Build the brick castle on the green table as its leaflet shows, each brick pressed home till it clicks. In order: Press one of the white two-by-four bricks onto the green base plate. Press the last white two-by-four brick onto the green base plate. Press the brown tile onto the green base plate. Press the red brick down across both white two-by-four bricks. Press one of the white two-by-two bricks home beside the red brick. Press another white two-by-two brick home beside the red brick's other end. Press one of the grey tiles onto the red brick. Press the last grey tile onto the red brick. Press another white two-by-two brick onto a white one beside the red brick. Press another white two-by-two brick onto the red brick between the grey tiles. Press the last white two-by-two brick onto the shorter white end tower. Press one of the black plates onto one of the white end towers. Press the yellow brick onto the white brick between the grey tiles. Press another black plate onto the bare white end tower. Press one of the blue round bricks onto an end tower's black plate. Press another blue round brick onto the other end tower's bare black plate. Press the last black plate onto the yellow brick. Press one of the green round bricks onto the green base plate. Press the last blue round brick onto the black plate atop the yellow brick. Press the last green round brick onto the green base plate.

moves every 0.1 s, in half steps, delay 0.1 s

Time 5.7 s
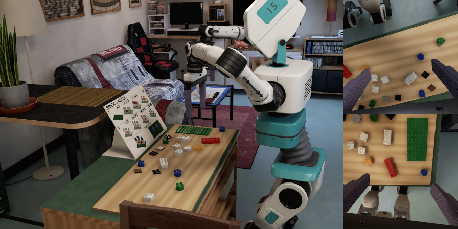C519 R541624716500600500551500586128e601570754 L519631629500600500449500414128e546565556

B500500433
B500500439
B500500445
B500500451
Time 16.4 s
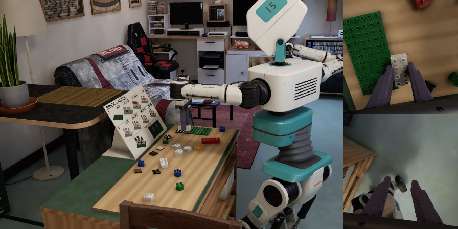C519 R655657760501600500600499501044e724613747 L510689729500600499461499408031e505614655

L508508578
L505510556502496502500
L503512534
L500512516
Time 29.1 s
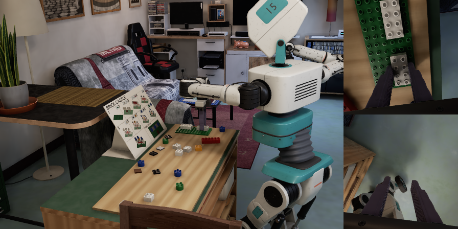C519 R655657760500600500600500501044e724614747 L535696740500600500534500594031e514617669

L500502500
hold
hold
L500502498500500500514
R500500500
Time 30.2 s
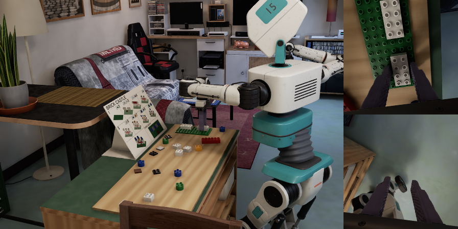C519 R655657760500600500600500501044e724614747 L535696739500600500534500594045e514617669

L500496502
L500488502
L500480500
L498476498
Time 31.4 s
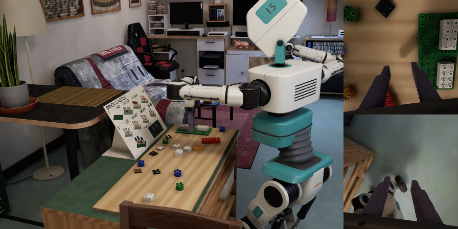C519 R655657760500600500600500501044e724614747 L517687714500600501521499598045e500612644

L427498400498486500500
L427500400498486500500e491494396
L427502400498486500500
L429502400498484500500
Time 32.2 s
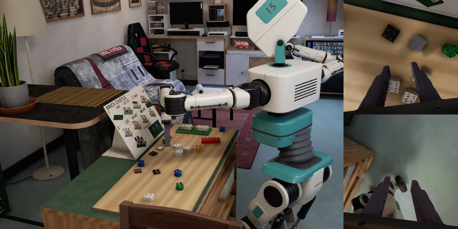C519 R655657760500600500600500501044e724613747 L485688670500600500499500600045e498613598

L427506400500486500500
L427506400498486500500
L429506402498486500500
L429506402498486502500
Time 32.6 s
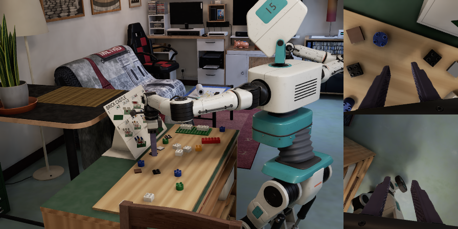C519 R655657760500600500600500501044e724613747 L469689647501600500488500599045e504614583

L433504406500486502500
L440504418500488500500
L454504439498490500500
L475502467498494502500
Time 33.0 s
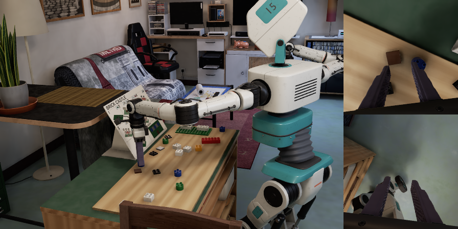C519 R655657760500600500600500501044e724613747 L455690628501600501479500598045e508614576

L490500484
hold
hold
hold
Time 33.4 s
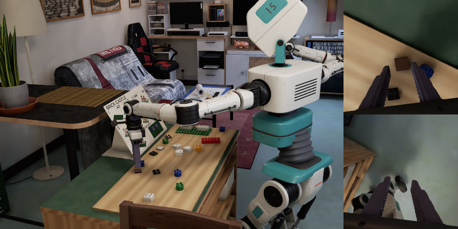C519 R655657760500600500600500501044e724613747 L452690625500600500477500597045e509615576

L500510502
L498520502
L498530500
L500534500
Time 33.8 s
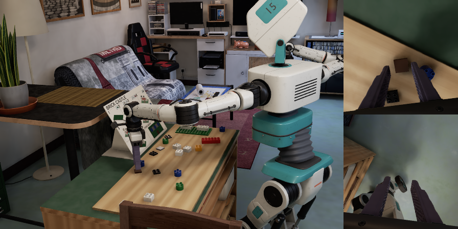C519 R655657760500600500600500501044e724613747 L452693625500600500477500597045e508615576

L500528500
L500514500
L500506500
hold
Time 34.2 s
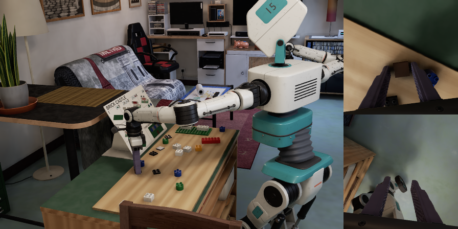C519 R655657760500600500600500501044e724613747 L452698625500600500477500597045e508615577

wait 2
L500500502500500500460
L500500500500500500460
L500500500500500500460
hold
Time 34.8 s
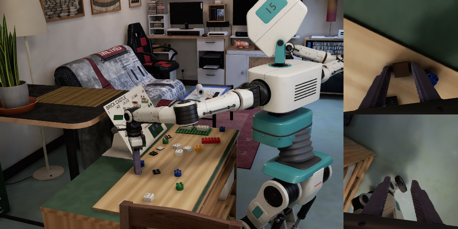C519 R655657760500600500600500501044e724613747 L452699625500600500477500597045e508615577

L500500500500500500460
hold
L500494500
L500484500
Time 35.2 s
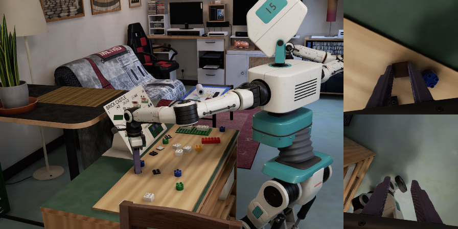C519 R655657760500600500600500501044e724613747 L452698625500600500477500597031e508615577

L500476500
L502472502
L508470514500502500500
L519472530500504500500
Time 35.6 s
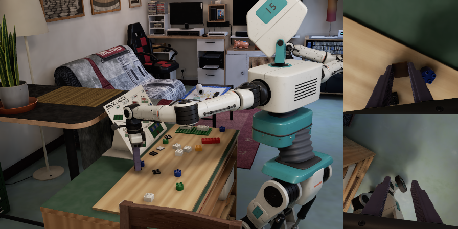C519 R655657760500600500600500501044e724613747 L452694625500600500477500597031e508615576

L533476553500508500500
L548480579500512498500
Re500502500 L559482594500514498500e479492535
L561484598500516500500
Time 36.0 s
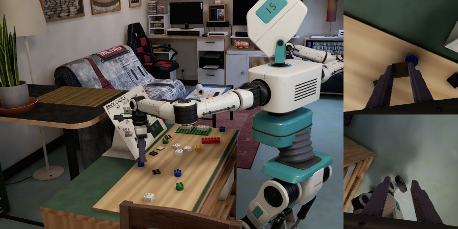C519 R655657760500600500600500501044e724613747 L459688637500600500483500599031e507615578

L561486600500516500500
L565492600500514498500
L565494600502514498500
L563494600502516498500
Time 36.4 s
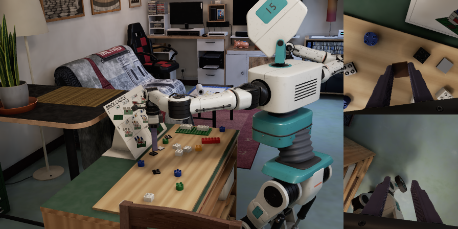C519 R655657760500600500600500501044e724614747 L473685659500600499494501600031e501613590

L563496600500516500500e480488577
L563498600500516500500
L563498600502514500500
L563502600502514498500
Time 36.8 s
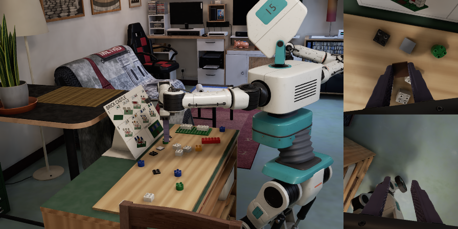C519 R655657760500600500600500501044e724614747 L487684681500600499507501600031e496611607

L561506600502516500500
L563508600502516500500
L563508600502514500500
L563508600500514500500
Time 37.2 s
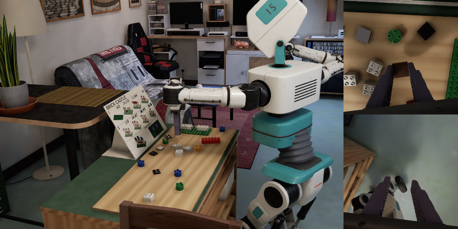C519 R655657760500600500600500501044e724614747 L501686703500600500518500598031e496611629

L561512596502516500500e529500597
L556514593502516500500
L546514577502512502500
L533516553502508502500
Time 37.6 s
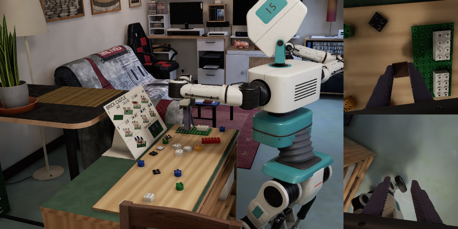C519 R655657760500600500600500501044e724613747 L514688725501600499529501596031e503612652

L519518530502504500500
L506520512
L500520502
L498516500
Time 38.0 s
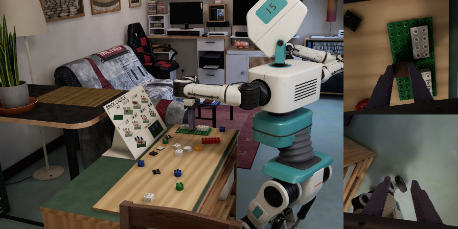C519 R655657760500600500600500501044e724614747 L519692733500600500533500594031e507615660

L500508500
L500502500
hold
hold
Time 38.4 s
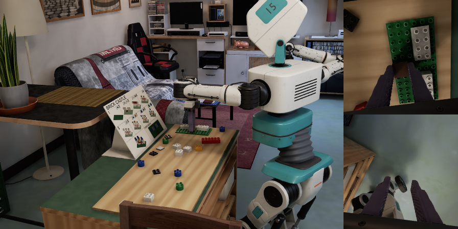C519 R655657760500600500600500501044e724614747 L519694733500600500533500594031e507616660

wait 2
L500502500
L498506498
L498508498
L500508500
L500508500
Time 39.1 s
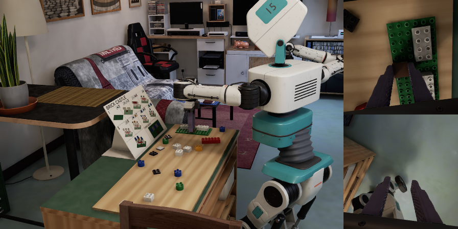C519 R655657760500600500600500501044e724614747 L519695732500600500533500594031e507616659

L500508500
L500508500
L500512500
L500508500
L500502500
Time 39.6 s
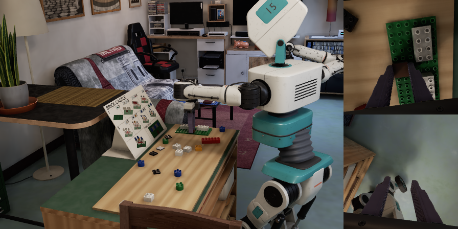C519 R655657760500600500600500501044e724614747 L519696733500600500533500594031e507617660

hold
hold
L500502500500500500510
L500502500500500500509
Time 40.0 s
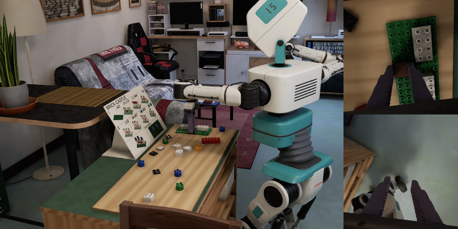C519 R655657760500600500600500501044e724614747 L519696733500600500533500594031e507617660

hold
L500500500
L500498500
L500488500
L500480500
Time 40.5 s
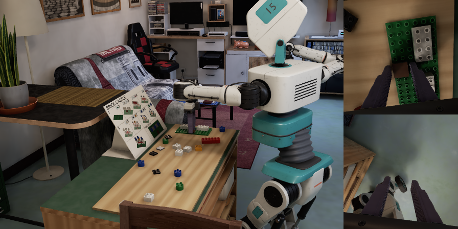C519 R655657760500600500600500501044e724614747 L519696733500600500533500594040e507617660

L500486500
hold
hold
L500500500500500500473
hold
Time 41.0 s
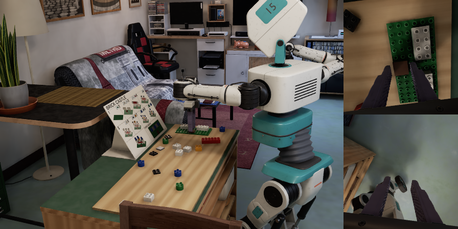C519 R655657760500600500600500501044e724614747 L519694732500600500533500594040e507616659

hold
hold
hold
hold
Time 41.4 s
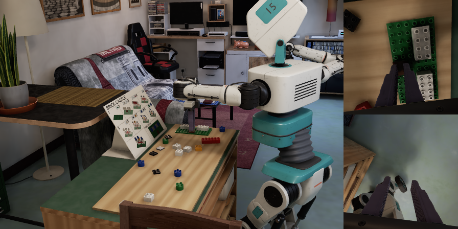C519 R655657760500600500600500501044e724614747 L519694732500600500533500594013e507616659

hold
L500506500
L500512500
L500516500
L500516500
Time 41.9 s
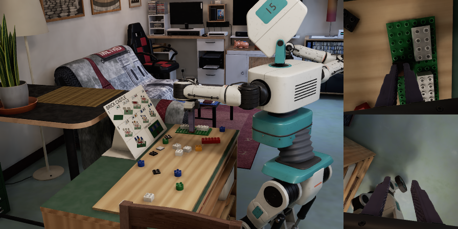C519 R655657760500600500600500501044e724614747 L519695732500600500533500594013e507616659

L500518500
L500520500
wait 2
L500508500
L500502500
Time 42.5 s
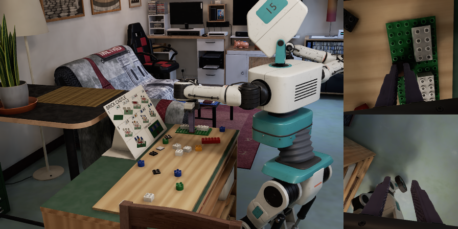C519 R655657760500600500600500501044e724614747 L519696732500600500533500594013e507617660

L500500500
hold
hold
L500494500500500500531
L500486500
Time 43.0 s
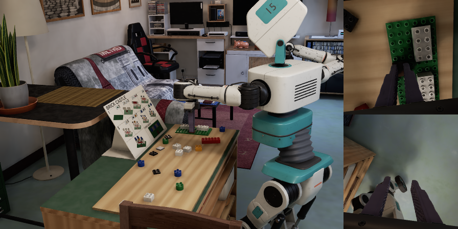C519 R655657760500600500600500501044e724614747 L519696733500600500533500594013e507617660

L500478498
L504476494
L514478482500494500500
L525482463500488500500
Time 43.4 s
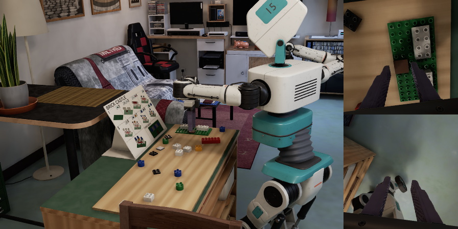C519 R655657760500600500600500501044e724614747 L520692732500600500533500594044e506615659

L540488437500484500500
L554494419500478500500
L560500408500474500500
L560504406498474498500e481490446
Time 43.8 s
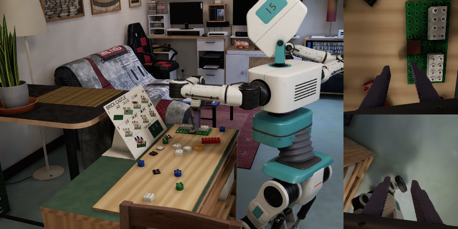C519 R655657760500600500600500501044e724614747 L528689719499600501521499598044e502612649

L554506417498476498500e487496460
L546506433498480498500e491502470
L531506455498488498500
L513506478498494498500
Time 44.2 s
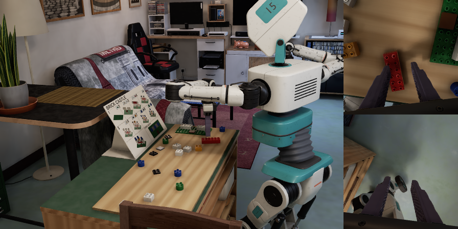C519 R655657760500600500600500501044e724613747 L540690701500600501503499600044e498611639

L504502494
L502502498498500500500
hold
hold
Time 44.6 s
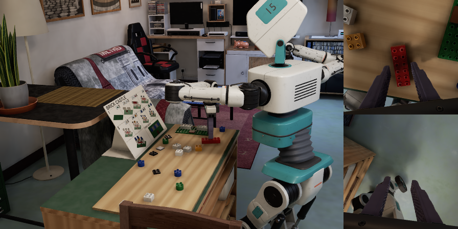C519 R655657760500600500600500501044e724614747 L542691698500600500500500600044e498612638

L502508500
L504518500
L502526500
L500530500
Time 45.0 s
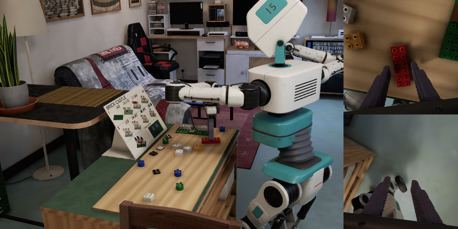C519 R655657760500600500600500501044e724614747 L542692698500600500500500600044e498613639

L500522500
L500512500
hold
hold
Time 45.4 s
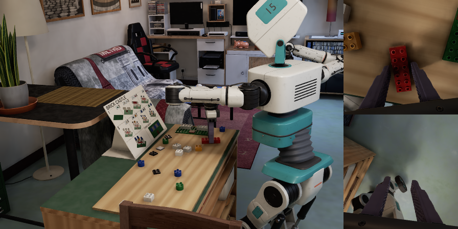C519 R655657760500600500600500501044e724614747 L542697698500600500500500600044e498615639

hold
L500500500500500500460
L500500500500500500460
L500500500500500500460
hold
L500500500500500500462
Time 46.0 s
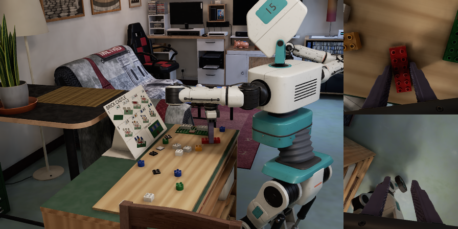C519 R655657760500600500600500501044e724614747 L542697698500600500500500600031e498615639

hold
L500494500
L500486500
L500478502
L500472502
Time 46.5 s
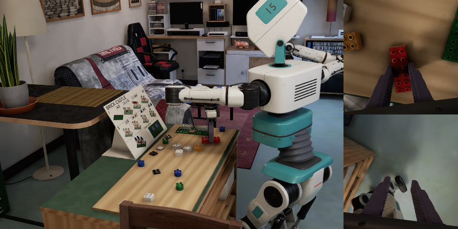C519 R655657760500600500600500501044e724614747 L542696698500600500500500600031e498615639

L494472510500502500500
L489478526500506500500
L481482551500510500500
L472486573500516500500
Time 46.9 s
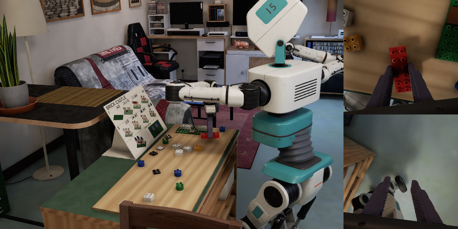C519 R655657760500600500600500501044e724614747 L541690701500600500502500600031e498612640

L462490589500520500500
L461492597502520500500e526492559
L461496601502520502500e532496565
L459496601502522502500
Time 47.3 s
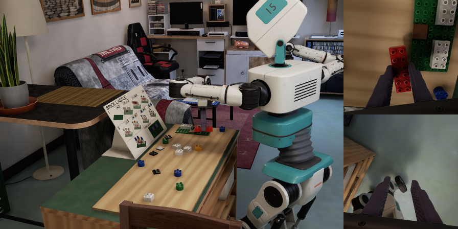C519 R655657760500600500600500501044e724614747 L533688720501600499516501599031e503611652

L462500593502520502500
L468504577504516502500
L477504555504512502500
L487504530
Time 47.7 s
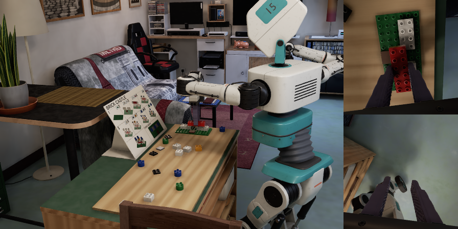C519 R655657760500600500600500501044e724614747 L526688739501600499530501595031e512613666

L494504514502502502500
hold
L498500500500500500500
hold
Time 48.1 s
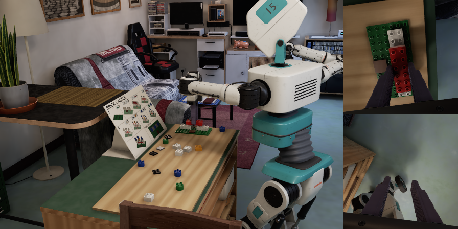C519 R655657760500600500600500501044e724614747 L524688744500600500533500594031e514614669

hold
hold
L500504500
L498506500
L498508500
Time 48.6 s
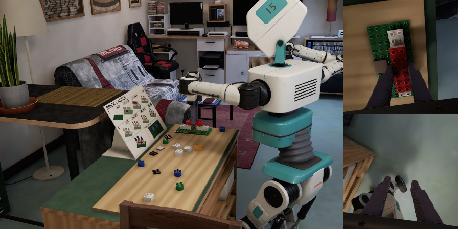C519 R655657760500600500600500501044e724614747 L524688744500600500533500594031e514614669

L500508500
L500508500
L500508500
L500512500
